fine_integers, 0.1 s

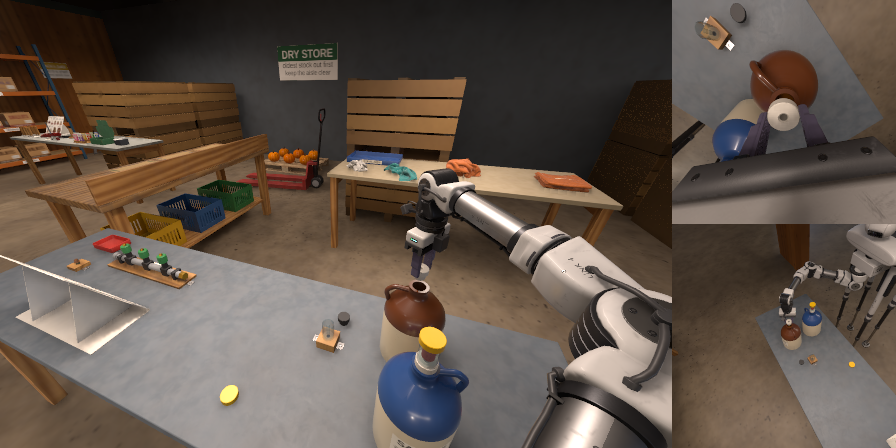R 818 15 320, 1 0 -100, 86 -50 1, 41. Base. Camera 255 33 727, 82 32 -47, 36 -93 0
81796,1517,32045,27190,15612,75,4054,0,0,0

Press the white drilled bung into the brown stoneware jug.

81718,1103,31572,27190,15608,75,3090,-1,1,0
